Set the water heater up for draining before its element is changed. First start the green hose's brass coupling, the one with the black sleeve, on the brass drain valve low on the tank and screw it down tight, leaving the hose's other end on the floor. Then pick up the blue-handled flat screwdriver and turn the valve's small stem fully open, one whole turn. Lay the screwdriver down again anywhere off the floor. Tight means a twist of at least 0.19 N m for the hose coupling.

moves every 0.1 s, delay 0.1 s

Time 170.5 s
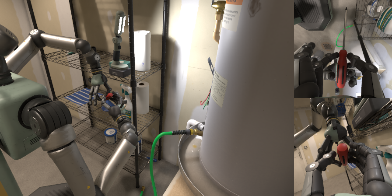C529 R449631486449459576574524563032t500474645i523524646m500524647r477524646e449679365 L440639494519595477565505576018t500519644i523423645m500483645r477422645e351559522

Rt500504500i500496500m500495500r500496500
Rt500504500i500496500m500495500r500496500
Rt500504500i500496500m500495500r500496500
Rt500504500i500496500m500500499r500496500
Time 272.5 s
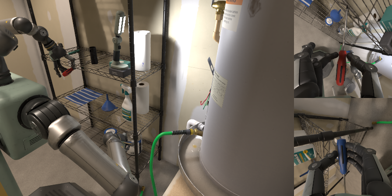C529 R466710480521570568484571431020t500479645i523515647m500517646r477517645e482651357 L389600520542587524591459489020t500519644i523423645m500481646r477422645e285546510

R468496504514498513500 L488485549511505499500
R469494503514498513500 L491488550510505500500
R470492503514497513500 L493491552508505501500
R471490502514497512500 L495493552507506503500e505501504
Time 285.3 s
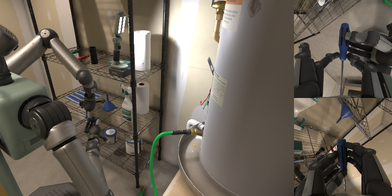C529 R419680497480492598435576492019t500480644i523514646m500517646r477517646e461670357 L411670494474595519536528411017t500518644i523411640m500484646r477414642e375555503

Rt500501500i500499500m500499500r500499500
Rt500499500i500501500m500501500r500501500 Li500501501r500496498
hold
Rt500500499i500501500m500501500r500501500
Rt500499500i500501500m500501500
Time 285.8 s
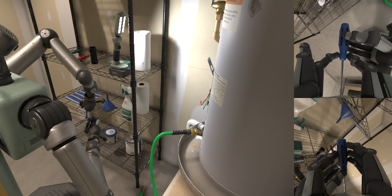C529 R419680497479492598435576492023t500478645i523516646m500519646r477519646e461670357 L411670495474595519536528411017t500518644i523412640m500484646r477412641e375555503

Rt500496500i500506500m500505500r500505500 Lr500501500
Rt500493500i500511500m500508500r500506500
Rt500492500i500511500 Lr500502501
Rt500496500i500506500m500503500 Lr500504502
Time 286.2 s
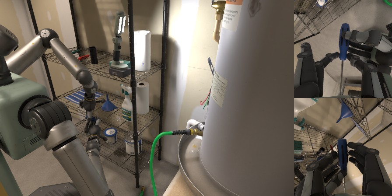C529 R419680497479492598435576492032t500474645i523523647m500524646r477524647e461670357 L411670494474595519536528411017t500518644i523413641m500484646r477413641e375555502

Rt500499500 Lr500505503
Rt500501500i500499500r500501500
hold
hold
R499499500499497499500
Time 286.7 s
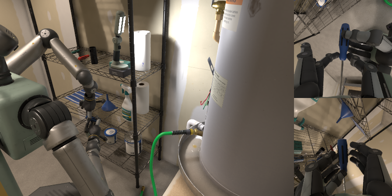C529 R419680497479492598435576492036t500471645i523526647m500526646r477526647e461670357 L411670494474595519536528411017t500518644i523413641m500484646r477418644e375555503

R499497500496491497500
R500496501494487495500
R500496501494486495500
R500497500495489496500
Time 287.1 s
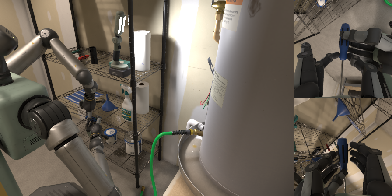C529 R419679497469498595440577482036t500472645i523526647m500526646r477526647e468666359 L411670494474595519536528411017t500518644i523413641m500484646r477418644e375555503

R500498499498494497500
hold
R499499500500500500500
R499499500
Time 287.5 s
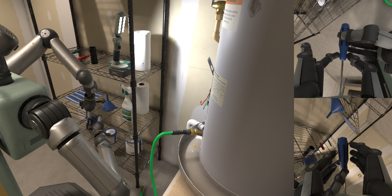C529 R419679497459503591445579473036t500472645i523526647m500526646r477526647e474662361 L411670494474595519536528411017t500518644i523413641m500484646r477418644e375555503

R499499499499500500500t500503500i500498500m500498500r500498500
R499500498497499501500m500499500
R499500498497499501500t500513496i500493498m500494499r500493498
R499500499498500500500t500501500i500499500m500499500r500499500
Rt500507498i500496499m500497499r500496499
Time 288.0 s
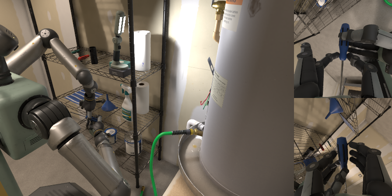C529 R419679497458505591444577470031t500476644i523523646m500524646r477523646e475661361 L411670494474595519536528411017t500518644i523413641m500484646r477418644e375555503

Rt500496502i500502501m500501501r500502501
Rt500496502
Rt500495502
hold
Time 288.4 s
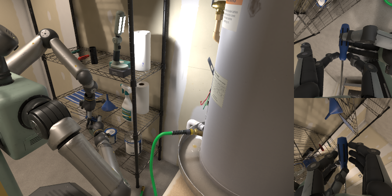C529 R419679497459506591444577469029t500476644i523522646m500523646r477522646e475661361 L411670494473595519536528411017t500518644i523413641m500484646r477418644e375555503

R498499500t500499500
hold
Rt500501500
hold
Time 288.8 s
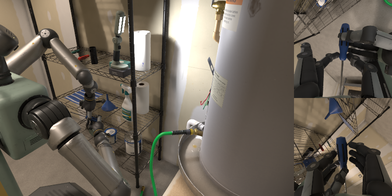C529 R419679497459506591444577469031t500475645i523523647m500523647r477523647e475661361 L411670494474595519536528411017t500518644i523413641m500484646r477418644e375555503

hold
Rt500504500i500497500m500497500r500497500
R500499499t500506500i500495500m500495500r500495500
hold
Rt500503500i500495500m500495500r500495500
Rt500500499i500495500m500495500r500499500
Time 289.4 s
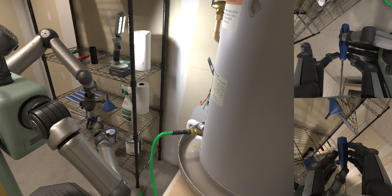C529 R419679497459506591444577469023t500478646i523519647m500520647r477520647e475661361 L411670494474595519536528411017t500518644i523413641m500484646r477418644e375555503

Ri500495500m500499500
Rt500508497i500498499m500498499r500496499
Rt500521492i500494497m500492497r500490497
Rt500531486i500488495m500486495r500485495
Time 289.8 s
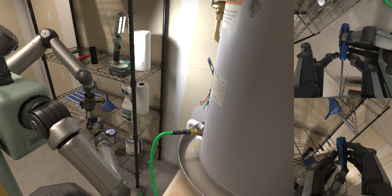C529 R419679497459506591444577469022t500478645i523517647m500518647r477519647e475661361 L411670494473595519536528411017t500518644i523413641m500484646r477418644e375555503

Rt500532484i500485494m500484494r500483494
Rr500483493
Ri500484493
hold
Ri500484494
hold
Rt500524488i500487495m500487495r500486495
Rt500510496i500495498m500495498r500495498
Rt500499500i500501500m500501500r500501500
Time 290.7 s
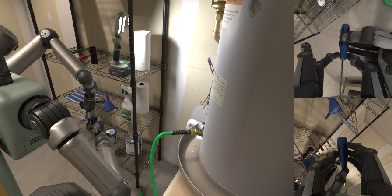C529 R419679497458506591444577469019t500481645i523517646m500518646r477518647e475661361 L411670494473595519535528411017t500518644i523413641m500484646r477418644e375555502

hold
Ri500501500m500501500r500501500
Rt500500499i500501500m500501500r500501500
Rt500498500i500503500m500503500r500503500
hold
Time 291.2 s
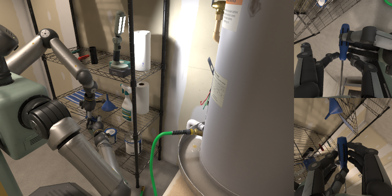C529 R419679497459506591444577469024t500478645i523519646m500519647r477520647e475661361 L411670494473595519536528411017t500518644i523413641m500484646r477418644e375555502

Rt500498500
hold
R499499500500499500500
R499499501498496499500i500501500m500501500
